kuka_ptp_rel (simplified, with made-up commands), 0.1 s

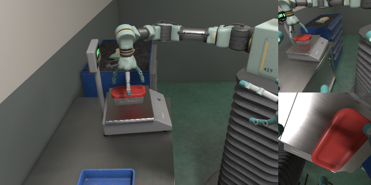R joints 91 65 -79 81 -137 125 -82, 501 -499 1087, 2 -1 -100, -59 -80 -1, 142, tips 0 -82 147, 69 38 148, -70 38 147. L joints 49 25 -15 104 -93 108 -143, 420 59 1231, -30 -94 -16, -91 24 33, 142, tips 0 82 147, 71 -41 147, -71 -41 147. Torso joints 438. Camera 1063 293 1613, -53 -68 -51, -76 64 -5

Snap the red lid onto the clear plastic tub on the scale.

R: PTP_REL {A1 -0.15, A2 0.93, A3 1.33, A4 4.66, A5 -0.94, A6 -1.17, A7 3.92}
L: PTP_REL {A1 0.03, A2 -0.03, A3 -0.05, A4 -0.06, A5 -0.03, A6 -0.01, A7 -0.02}
